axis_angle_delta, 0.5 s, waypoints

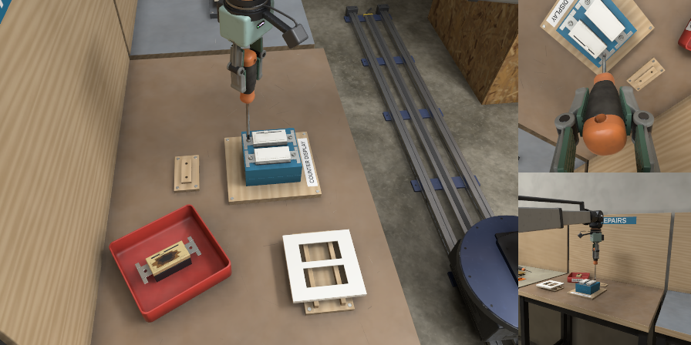R 901 -32 222, 2 -1 -100, 69 72 1, 32. Base. Camera 944 572 700, -7 -63 -77, -99 11 0

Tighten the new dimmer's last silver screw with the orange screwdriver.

position: 0.1 0.1 -0.5; rotation: 0.00 0.00 -1.00 60.6; gripper: 2.2
